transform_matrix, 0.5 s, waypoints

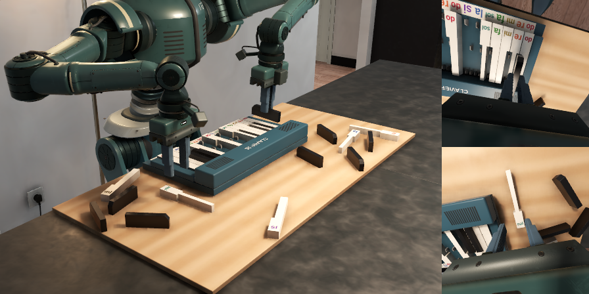R 402 -355 87, 0 0 -100, 4 -100 0, 40. L 365 44 106, -7 2 -100, 1 100 1, 11. Base. Camera 1138 -1120 587, -57 72 -40, 78 62 -1
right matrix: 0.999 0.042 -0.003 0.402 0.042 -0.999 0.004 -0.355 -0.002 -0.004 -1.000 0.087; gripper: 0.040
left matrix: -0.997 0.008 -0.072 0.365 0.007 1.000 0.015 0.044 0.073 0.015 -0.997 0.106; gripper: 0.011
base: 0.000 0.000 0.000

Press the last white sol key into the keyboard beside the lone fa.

right matrix: 0.999 0.042 -0.001 0.403 0.042 -0.999 -0.001 -0.360 -0.001 0.001 -1.000 0.058
left matrix: -0.997 0.008 -0.072 0.365 0.007 1.000 0.015 0.044 0.072 0.015 -0.997 0.107; gripper: 0.000
